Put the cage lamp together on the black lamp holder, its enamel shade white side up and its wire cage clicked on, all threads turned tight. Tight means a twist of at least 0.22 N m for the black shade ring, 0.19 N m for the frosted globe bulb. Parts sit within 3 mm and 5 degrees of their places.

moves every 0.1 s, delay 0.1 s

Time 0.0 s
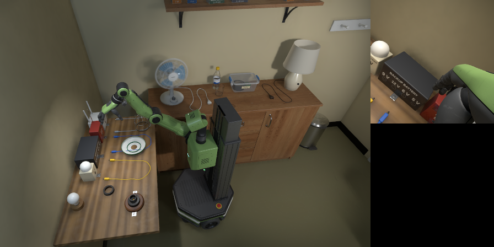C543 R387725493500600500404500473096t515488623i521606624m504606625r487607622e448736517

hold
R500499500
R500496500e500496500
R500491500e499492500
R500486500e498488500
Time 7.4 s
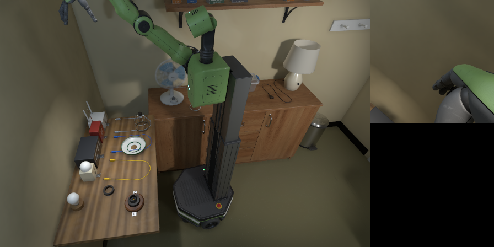C543 R387581493500600500404500473096t515488623i521606624m504606625r487607622e448591517

hold
hold
hold
hold
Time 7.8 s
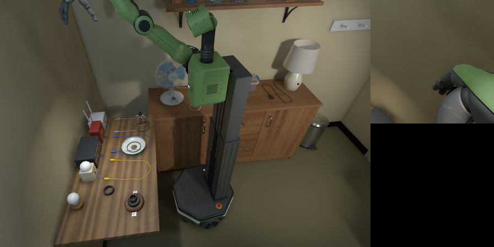C543 R387580493500600500404500473096t515488623i521606624m504606625r487607622e448591517

B500500507
B500500522
R501499498 B500500541
B500500556
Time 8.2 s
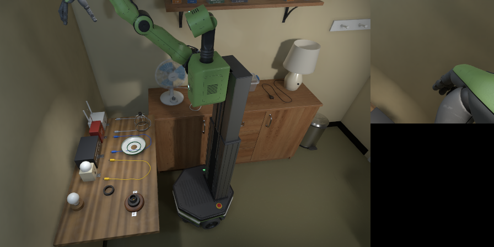C543 R387580490500600500404500470096t515488623i521606624m504606625r487607622e448591515

R500500495 B500500563
B500500562
B500500552
B500500535
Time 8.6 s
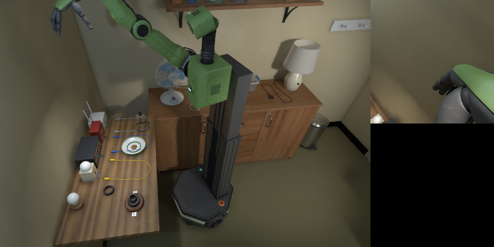C543 R391581463500600500411500455096t515488623i521606624m504606625r487607622e447591500

B500500516
R499499504
hold
hold
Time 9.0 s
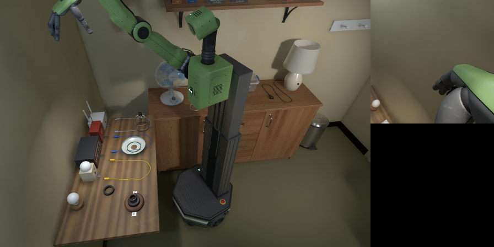C543 R394580454500600500414500449096t515488623i521606624m504606625r487607622e448590494

hold
hold
hold
Rr500499500
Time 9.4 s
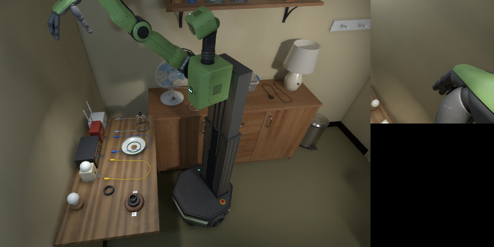C543 R394580455500600500414500449096t515488623i521606624m504606625r487607622e448590494

Ri501500500m501500500r500480501
Ri502500500m502500500r501448487
Rr502437457
Ri502500500r502457447
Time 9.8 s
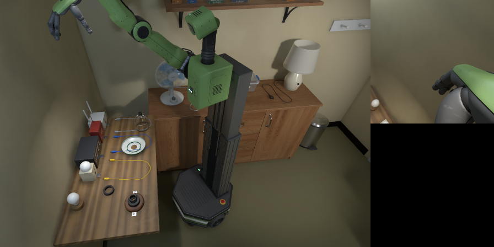C543 R394580455500600500414500449096t515488623i522605624m505606625r488583622e448590494

Rr502485460
Rr501498486
Rr500500494
R499501500t500504501i500493501m500496500
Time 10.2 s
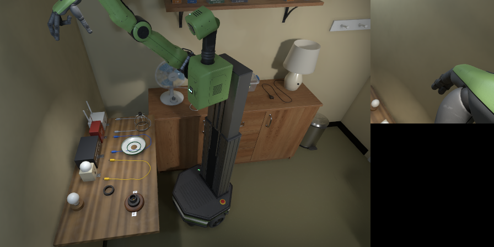C543 R394580455500600500414500449096t515488623i524605624m506606625r490540569e448590494

R494506498t500512501i500485501m500488500r500501497
R487513495t500511501i500486501m500488500
R476525491499499501500t500513500i500489500m500488500
R468536487499499502500t500512500i500489500m500488500
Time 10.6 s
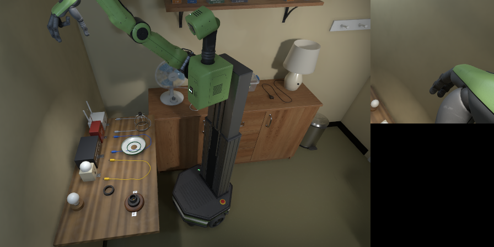C543 R392583454500600500414500449081t515498624i524592626m506596625r490540566e446592494

R464547486498499503500t500513500i500489500m500488500
R465552488498500503500t500513500i500489500m500488500
R471557492497500504500t500511500i500488500m501488500
R477558495497500505500t500510500i500488500m501488500
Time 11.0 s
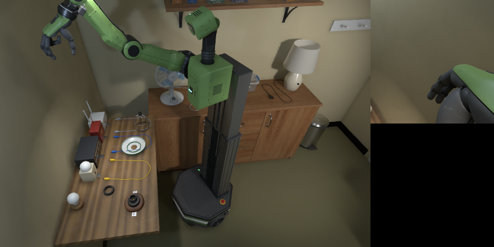C543 R378600449496600498415496448053t515512624i524579626m506582625r490540566e434612488

R485561499496501506500t500509500i500489500m500488500
R491562503496501507500t500509500m500493500
R498564507496501508500t500508500m500495500
R503564509496501508500t500503500m500496500
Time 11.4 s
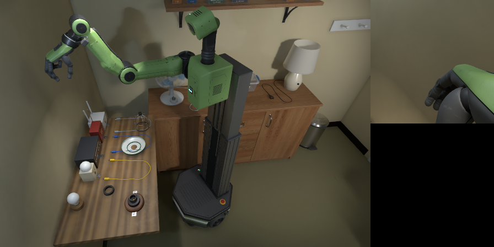C543 R370625448488599492415486450028t515524624i524566626m506568625r490540566e427643485

R508564511495502508500t500499500i500499500m500499500
R512563513495502508500t501508498i499495498m500495498r500500499
R515562515495502509500t500502500i500500499m500499500r500500501
R517561516495502509500t500508498i500497499m500496499r500500499
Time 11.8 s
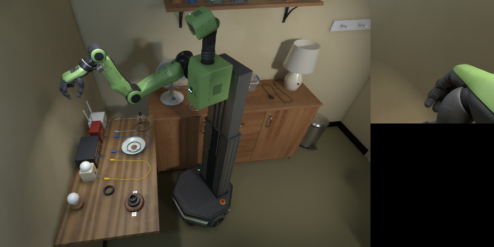C543 R372652452476596486416472453021t515528624i524563625m506565625r490540566e430677489

R519561517495502509500t499498501i500503501m500501501r500500501
R521560518496502508500
R522559519496501508500
R524558520497501507500m500501500
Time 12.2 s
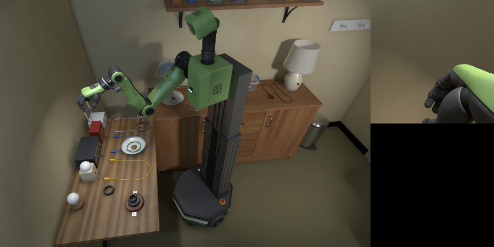C543 R379676459463591480420458458017t515531624i523564625m506563625r490540566e444707500

R526558521497501507500
R527557521497500506500
R529556522497499506500
R530554522498499505500
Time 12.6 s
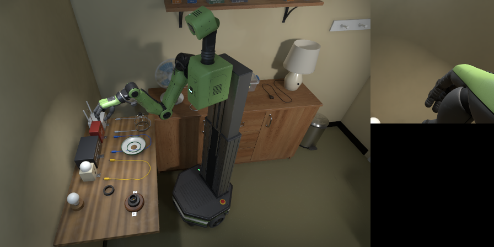C543 R389700467453585476424447461020t515529625i523564625m507564625r490540566e467727519

R531553523498498505500
R531553524498497504500
R532552524499496504500
R533551525499494503500
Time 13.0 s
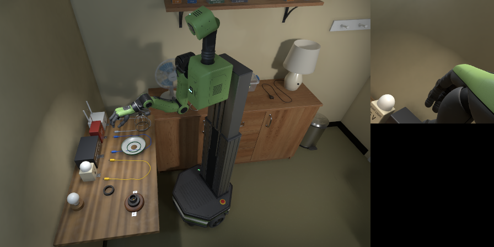C543 R401721477448581472429441461020t515529625i523564625m507564625r490540566e493732542

R533550526499494503500
R533549527499493502500
R533548528499493502500
R533548529498493501500
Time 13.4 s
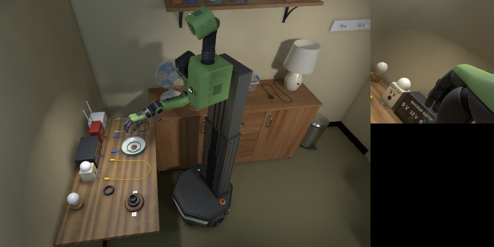C543 R415742487447578466436438456020t515529625i523564625m507564625r490540566e510726563

R530546527498494501500
R526543523
R517533514499500500500
R508523505
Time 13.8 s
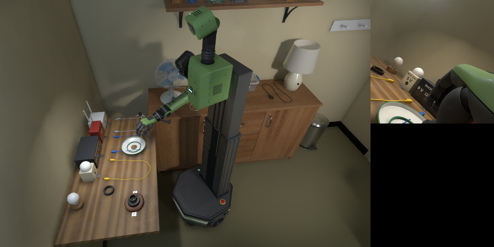C543 R428763499449577460440436452020t515529625i523564625m507564625r490540566e521718573

R502512500500502500500
hold
R499500500500500500500
hold
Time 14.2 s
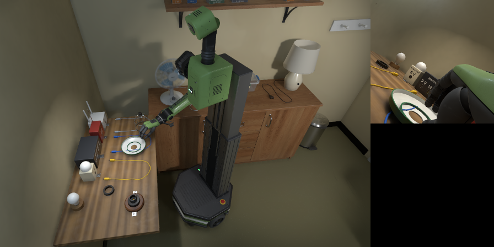C543 R429768500449576461439435454020t515529625i523564625m507564625r490540566e522719571

R500499500
R500501499
R500508500500501500500
R500515500500502500500t500505500i500496500m500496500
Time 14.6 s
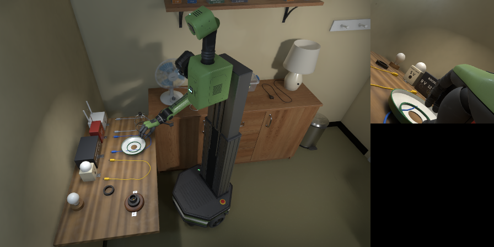C543 R429768500449576461439435454020t515529625i523564625m507564625r490540566e522719571

R501518500500502499500t500506500i500495500m500495500
R501517499500502499500t500506500i500495500m500495500
R501511499t500505500i500495500m500495500
Rt500505500i500495500m500495500
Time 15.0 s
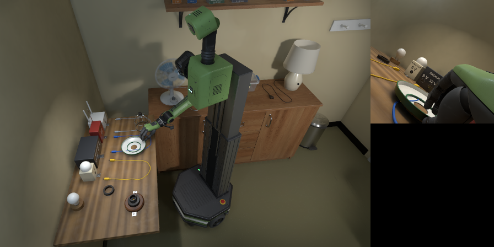C543 R429774500448577462438436455010t515535625i523560625m507560625r490540566e522721567

R500500499500500500500t500505500i500495500m500495500
R500500500t500505500i500494500m500499500
Rt501511496i499495498m499495497r500500499
R500499500t504532483i497484492m498485491r500500497
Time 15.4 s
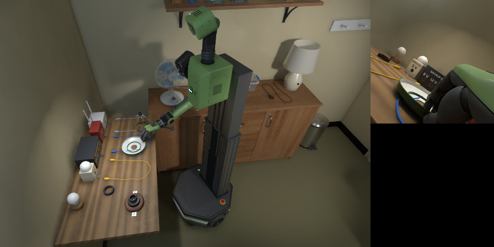C543 R430775500448577462438436456003t515538625i524556626m507556626r490540566e522722566

R500494500500499500500t508547466i494475485m498475484
R499487501500498501500t510550461i493472483m499473481r500500497
R499483501500498501500t510548463m501473481r500500497
R499484501500498500500t509546465m499472481r500500497
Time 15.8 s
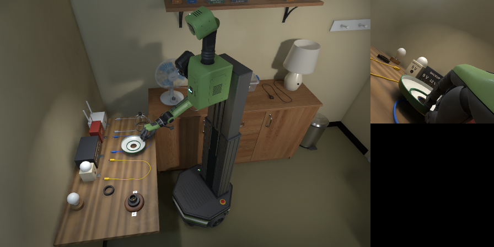C543 R429773500448577462438436455000t514544623i524555625m505556625r490540563e522721568

R500490501t509545465i493471483r500500497
R500496500r500500497
R500499499500500501500
Rr500501497
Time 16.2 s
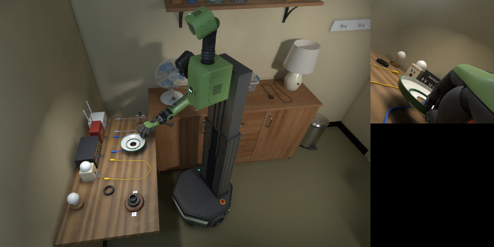C543 R429769500449577461439436453000t515544622i524555625m506556625r490540560e521719571

hold
R500498500
R499491503500498500500t509545466m498472480r500501499
R498483506500496499500
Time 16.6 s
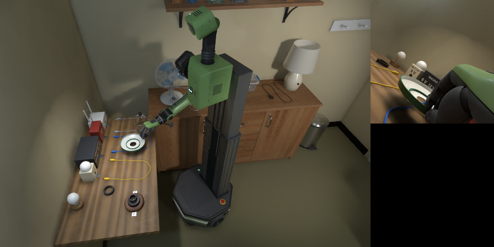C543 R429769500449577461439436453000t515544622i523555625m506556625r490541557e521719571

R496472508501493499500
R496467508502491498500
R496469505502491498500
R497478502501493499500
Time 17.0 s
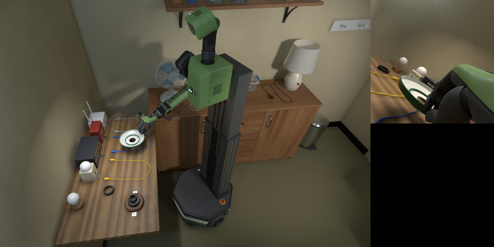C543 R428759503454578458442438447000t515544622i523555625m506556625r490542556e514712583

R498488500
R500495499
hold
hold
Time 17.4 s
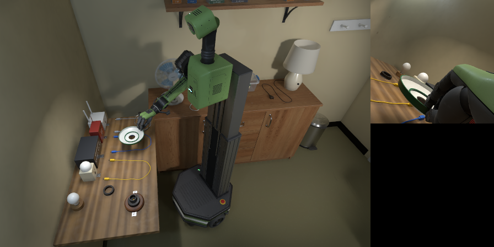C543 R427752504458580456445439443000t515544622i523555625m506556625r490542556e507706590

R500500499500500500500 B500500501
B502500505
Rt509544467i494471482r500501499 B504500514
R499500499 B508500526
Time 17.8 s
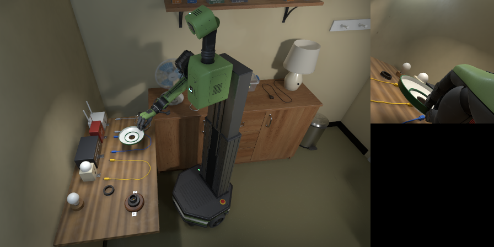C543 R427752503458580456445439442000t515544622i523555625m506556625r490542556e507707589

B511500538
B514501547
B516501556
B518501563
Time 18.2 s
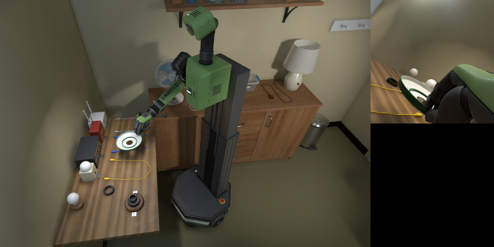C543 R424752491463580452451439437000t515544622i523555625m506556625r490543555e495707584

B521501570
Rm498471479 B523502576
B524502580
R500500498 B524502582
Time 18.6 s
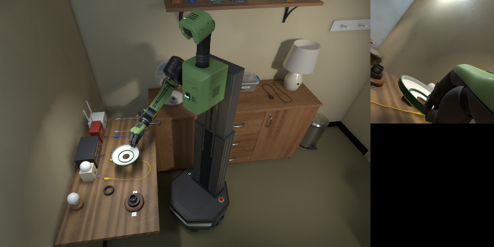C543 R422752464473580446464439429000t515544622i523555625m506556625r490543555e473707569

B524502582
B525502584
R502499499 B525502583
B524502579
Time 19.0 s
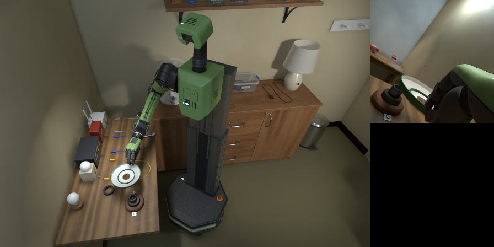C543 R426752431486580441482439422000t515544622i523555625m506555625r490543555e450707546

R501500499t508544468i494470482 B522502575
B520502569
B518502562
B516501553
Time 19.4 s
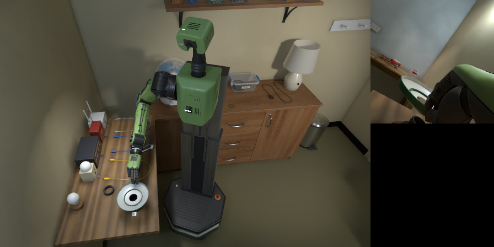C543 R436752403500580440500440420000t515544622i523555625m506555625r490543555e435707521

B514501544
R500500500 B511501535
B507501526
B504501515
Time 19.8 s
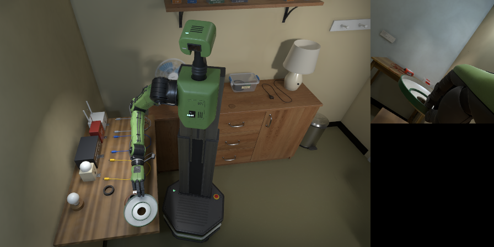C543 R446752387508580440510440421000t515544622i523555625m506555625r490543555e429707504

R501500501
hold
Rt508543469m497471478
hold
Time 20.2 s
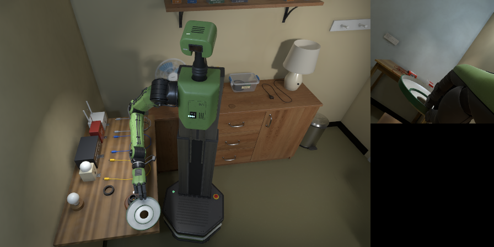C543 R448753384509580440512440421000t515544622i523555625m506555625r490543555e428707500

hold
R494502504499496500500 B500500500
R486504510498490500500
R474506516498484501500
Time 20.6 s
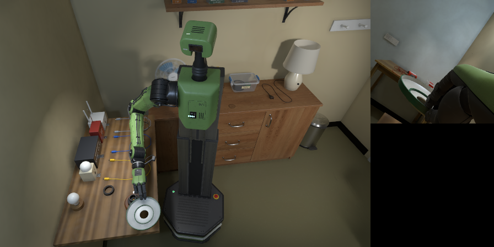C543 R447753385510579440514439422000t515544623i523555625m507555625r490543555e426706500

R465506521498480501500
R459503524499477500500
R457498528500477500500
R457497531501480500500
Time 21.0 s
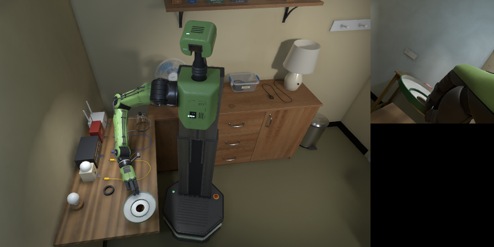C543 R434755393525578443534438430000t515544623i523555625m507555625r490543555e407690494

R461499532502485500500
R477507525502496500500
R494514515501505500500
R503513507500507500500
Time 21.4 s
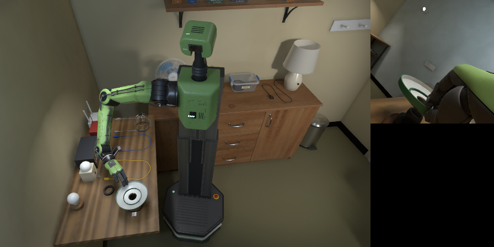C543 R419755405536580452548440437000t515544623i523555625m507555625r490543555e398678488

Rt507543470
hold
hold
hold
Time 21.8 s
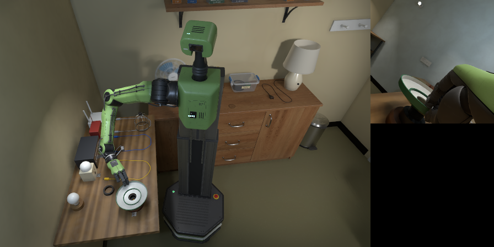C543 R420759406533580450544440434000t515544623i523555625m507555625r490543555e401681491

hold
hold
R501499500
hold
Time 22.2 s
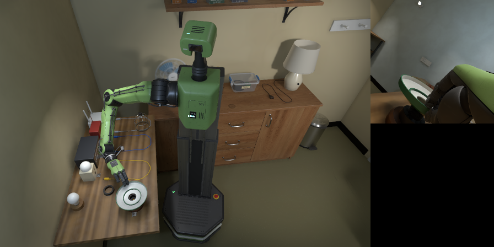C543 R420759406533580450544440434000t515544623i523555625m507555625r490543555e401681491

hold
hold
R502503502499501501500
R503507504499502502500
R503509504500504502500t506542470m497471477
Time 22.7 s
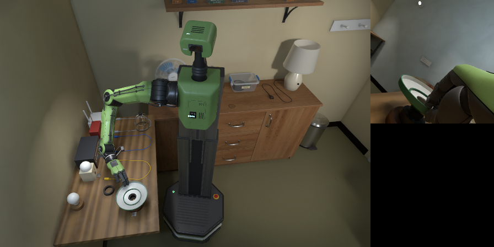C543 R420759406533580449545440434000t515544623i523555625m507555625r490543555e401682491

R504509503500505500500
R505510502500506500500
R505510502499506500500
R504510502499506500500
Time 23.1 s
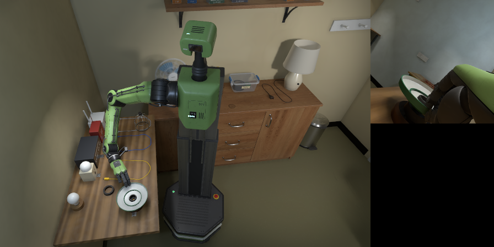C543 R421763408528580447541441431000t515544623i523555625m506555625r490543555e405685494

R504509502500505500500
R503506501500504500500
hold
hold
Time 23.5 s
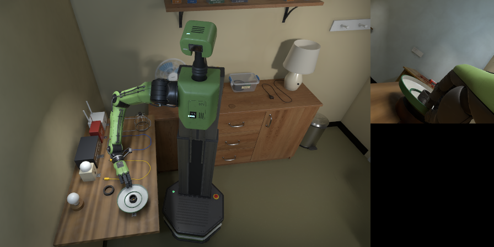C543 R423767408524580445536440428000t515544623i523555625m506555625r490543555e409689497

hold
R500500500500500500500t502524488i497484492m499484490
Rt501500500i500499500m500499500
Rt500499500i500502500m500501500
Rt500498500i500503500m501503500
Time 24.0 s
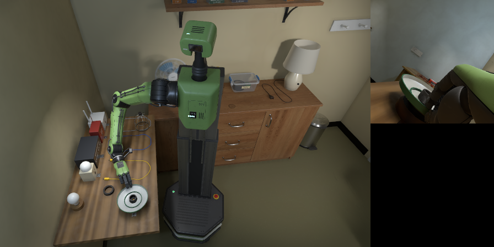C543 R422767408524580445536440428000t515542623i523555625m505555625r490543555e409689497

Rt500498499i500503499m500503499
Rt500491500i500507499m500507499r500499503
Rt500487501i500509500m500508500r500499505
Rt500490502i500506501m500506501r500499506
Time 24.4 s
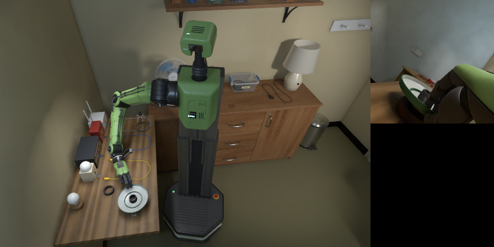C543 R422767408524580445535440428006t515538623i523560625m506560625r490543556e409689497

Rt500495501m500502501r500499505
Rr500499505
R500494500500497500500t500492500i500507500m500508500r500499504
R500485500500491500500t500483500i500516500m500516500r500499503
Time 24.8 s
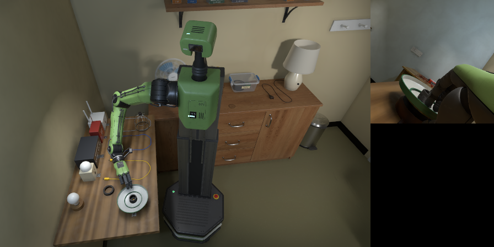C543 R422767408524580445535440428022t515529624i523566626m506566626r490541563e409689497

R495476499502484501500t500476500i500523500m500523500
R486470497506479503500
R473477495514480507500
R459492495522488513500
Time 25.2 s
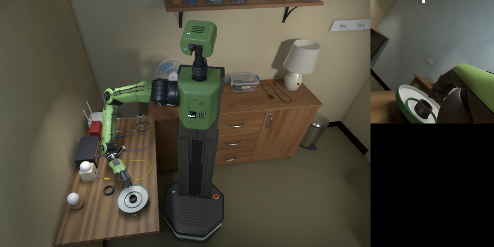C543 R420759408532582454550443435065t515507624i523587626m506587626r490540566e399678489

R452504495525495518500
R452509496524499520500
R459509497520501518500
R469507498515502515500
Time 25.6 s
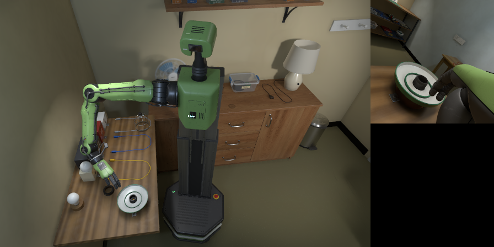C543 R402759408516598486567479428071t515503624i523590626m506590626r490540566e387657467

R481504499509501510500
hold
hold
hold
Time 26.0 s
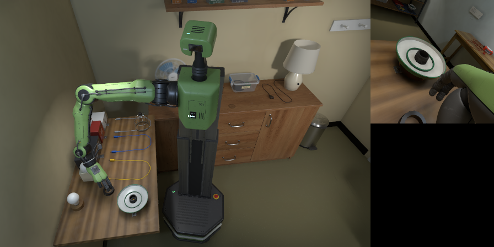C543 R392761408501600501567500426071t515503624i523590626m506590626r490540566e386651457

R500502500
R500509499e500510501
R500517499e500518500
R500523499e500522500
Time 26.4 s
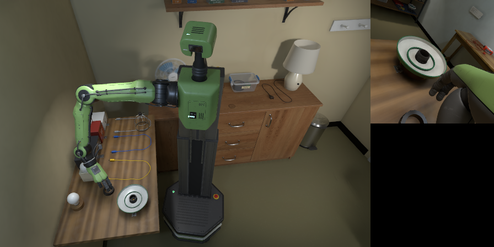C543 R392762408501600500567500426071t515503624i523590626m506590626r490540566e386652457

R500522500e500523500
R500516500e500517500
R500507500e500508500
R501501500
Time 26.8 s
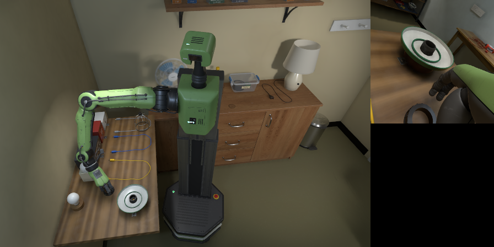C543 R392771408501600500567500426071t515503624i523590626m506590626r490540566e386661457

hold
hold
R500500500
R500502500500503500500t500503500i500497500m500497500
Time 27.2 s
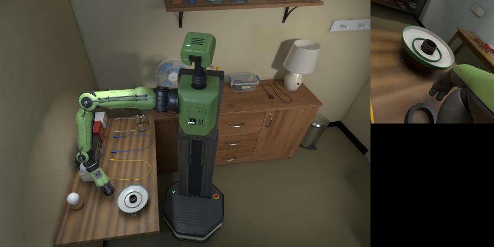C543 R392771408501600500567500426071t515503624i523590626m506590626r490540566e386661457

R500507500500514500500t500506501i500499500m500498500
R501513501500525501500t500513500i500496500m500494499r500500498
R501515501500529501500t500503500i500499500m500499500r500500501
R501513501499527501500t500507500i500496500m500496500r500500498
